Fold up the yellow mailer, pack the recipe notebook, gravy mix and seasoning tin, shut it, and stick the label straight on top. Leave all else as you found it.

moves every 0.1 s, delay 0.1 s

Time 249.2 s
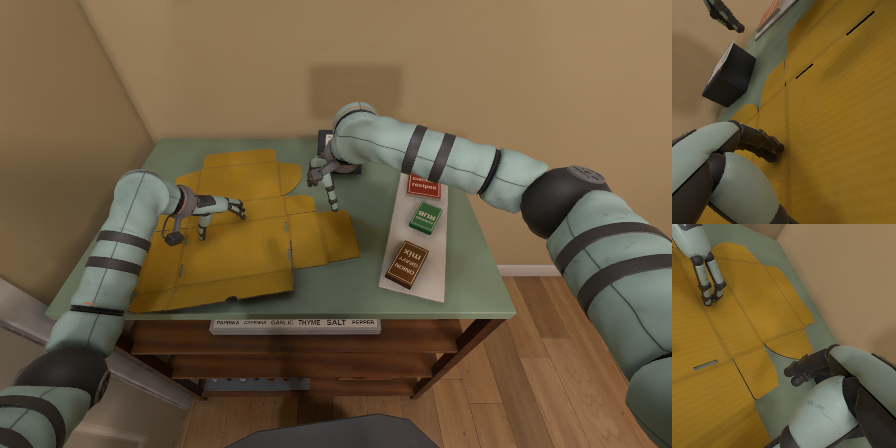C550 R492608366500599488450510586081t513490603i518589604m504590606e569562316 L434628360492599513425503434080t512512602i518411604m503411605e413602271

R503537507501506499500 Li499502500m501500501
R501530503 Lt501495501i499503500
R500519500 Li500500501
R499509499500500500500 Lt501495501
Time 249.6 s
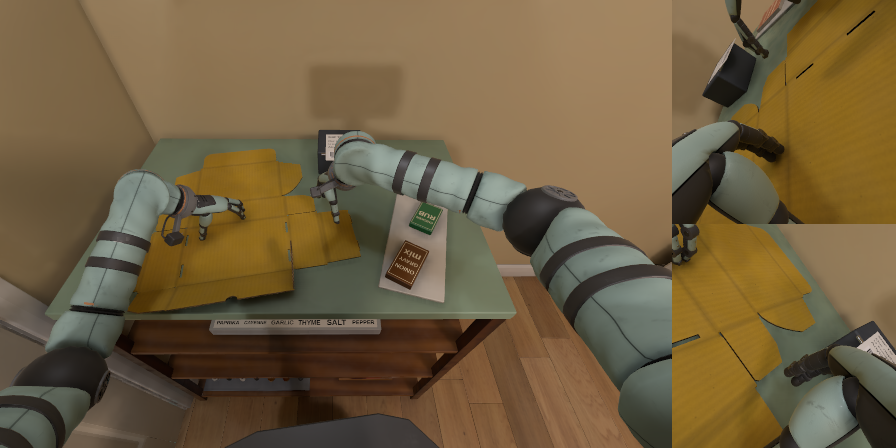C550 R494623371499599488460510591081t513490603i518589604m504590606e566570314 L434628360492599513425503434080t513512603i517413604m504410605e413602271

Lt501494502i501500501m500500502
L500507499t501494501i501499500
hold
Lt502493502
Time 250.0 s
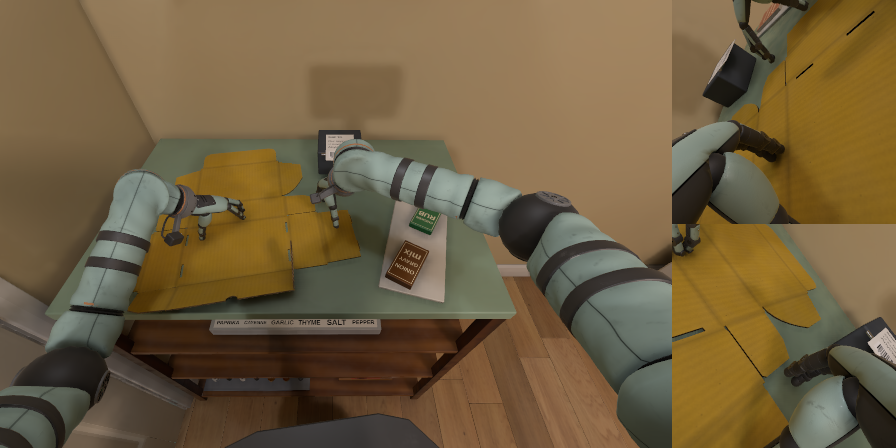C550 R494625370499599488460510591081t513490603i518589604m504590606e566571314 L434628360493599513425503434080t513511603i518412605m504410606e413602271

Lt502494501
R500499502 Lm501501500
R500499502 Lt502495501
hold
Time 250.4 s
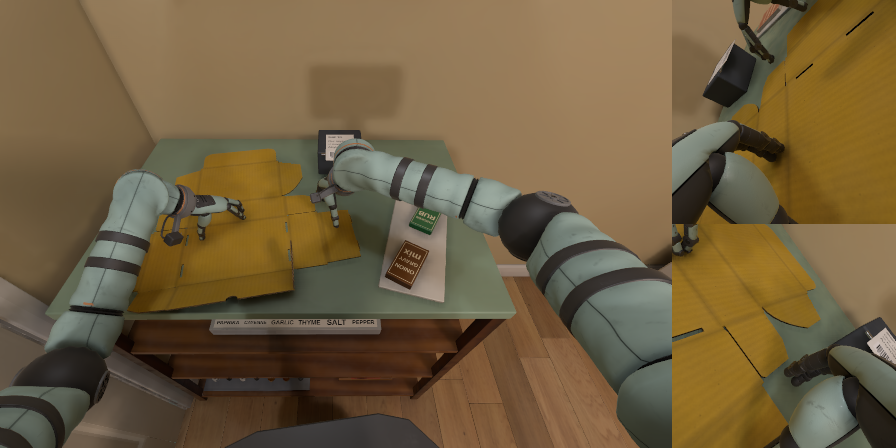C550 R494625371499599488460510591081t513490603i518589604m504590606e566571314 L433628360492599513425502434080t513511603i518411604m504409605e413602271

R500500501
Lt501494501m500502501
hold
R500499500 Li499500500
hold
Lm500503501
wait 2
Rm500509498
Rm500512497 Lt502494501i501500500
Rm500512496
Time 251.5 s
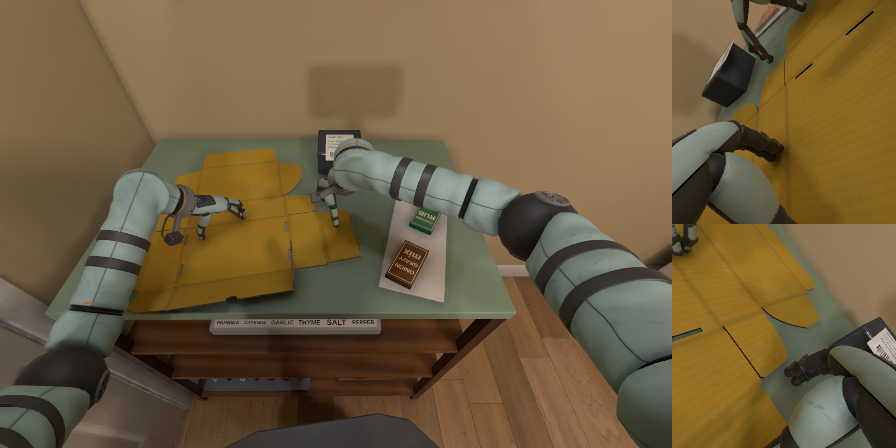C550 R494625371499599488460510591081t513490603i518589604m504592606e565571314 L433628360492599512425502434080t513511602i517411604m503410605e413602271

Rm500511495
Rm500511495 L500507500499499500500m501504501
Rm500511494
Rm500511493 L501507499499500500500m500504501
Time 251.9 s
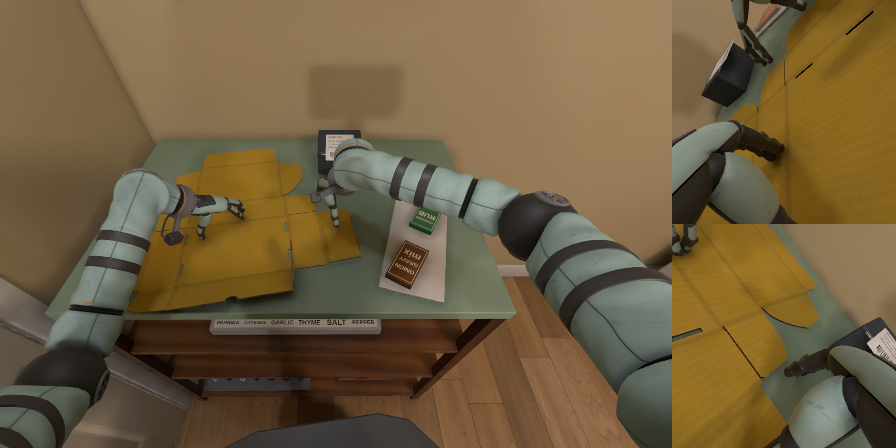C550 R494625371499599488460510591081t513489603i518589604m504609599e565571314 L433628360492599512425502434080t513510602i518411604m504410605e413602272

Rm500509494
Rm500507496
Rm500504497 Li500499500
Rm500504497
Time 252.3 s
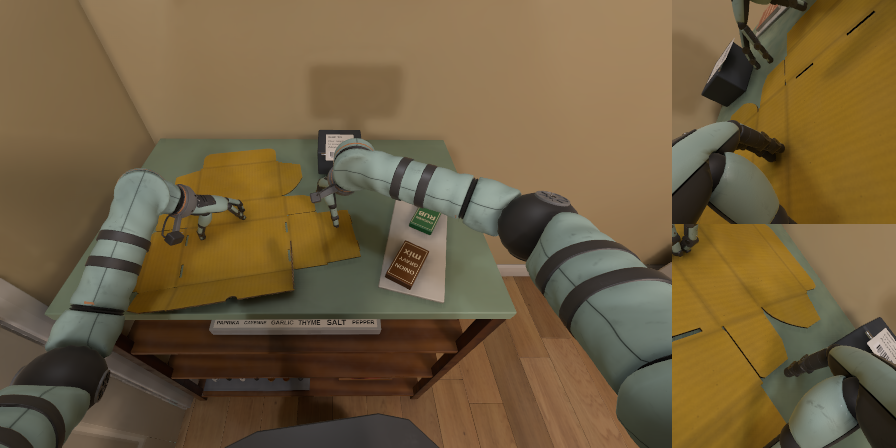C550 R494625371499599488460510591081t513489603i518589604m504620592e565571314 L434628360492599512425502434080t513510602i518411604m503410605e413602271

Rm500504497 Lm500504501
hold
Rm500503498 Li499499500
Rm500502498
R499502500m500503498
R499506499m500502498 Lt503495501
R499507499m500502498 Li501500500m501504502
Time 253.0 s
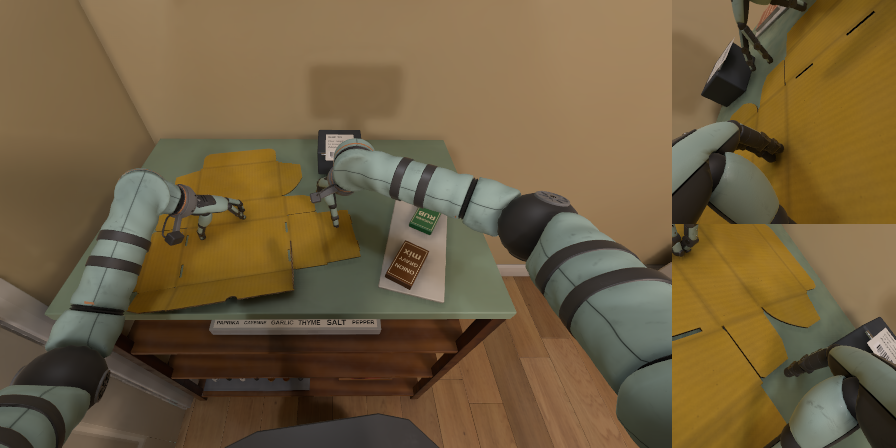C550 R494626371499599488460510591081t513489603i518589604m504628587e565572314 L434628360492599512425502434080t512510602i517411604m503410605e413602271

R499505500m500501499
R496503500
R494501499
R494500499499501502500
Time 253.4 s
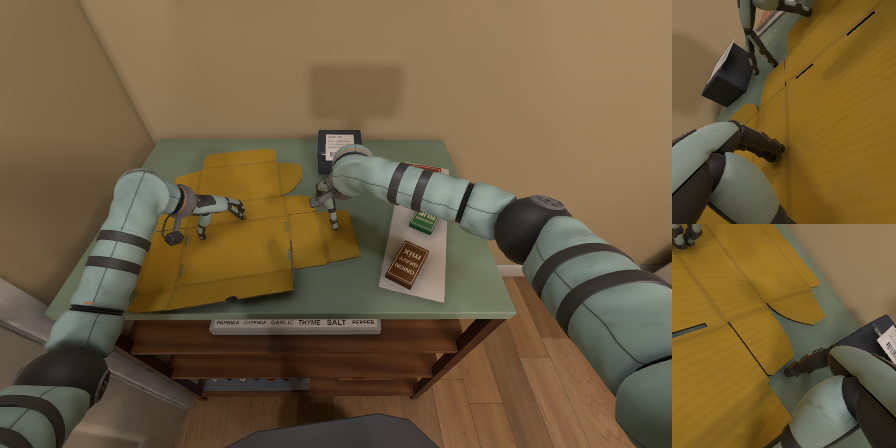C550 R493628371499599488460510591081t513489603i517589604m504629585e564572314 L434628360492599512425502434080t513510602i518412605m503410605e413602271

R495500499498501504500
R497501499496500509500 Li500498499
R499502500494501514500
R500502500492501517500 Lt503496501
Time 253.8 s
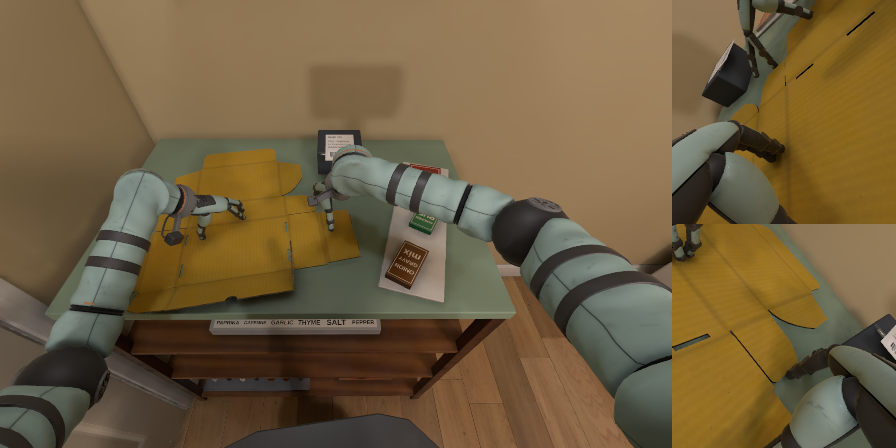C550 R491628370489598485461510591081t513489603i514589604m504629585e566575313 L433628360492599512425502434080t513510602i518412605m503411606e413602271

R500502500492501517500
R499501500493501516500 Li500497499
R498500500494501514500 L499508499i500496499
R497498499495500511500 Lt504496501
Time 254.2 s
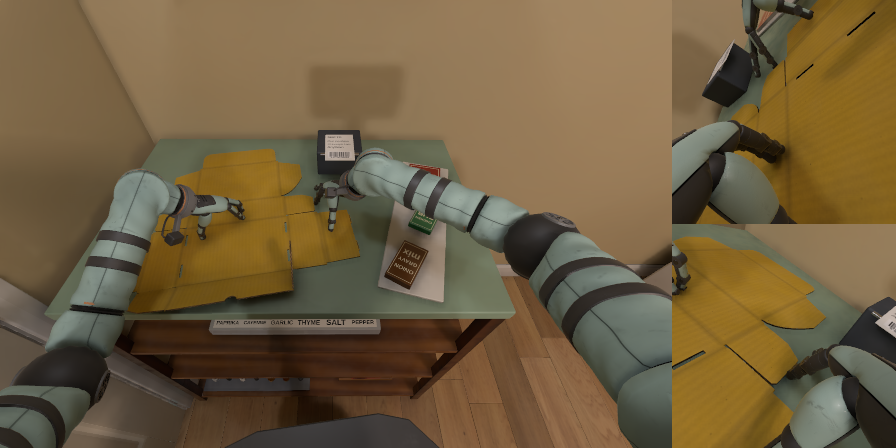C550 R491628371468592477461510592081t513489603i514589604m504629585e569578311 L433628360492599512425502434080t513510602i518412605m503411606e413602271

R496495499496500508500 Li500499499m502502500
R495493498498500505500
R493491497500499502500i504501500 Li500499500
R491489497502498501500 Li500499500
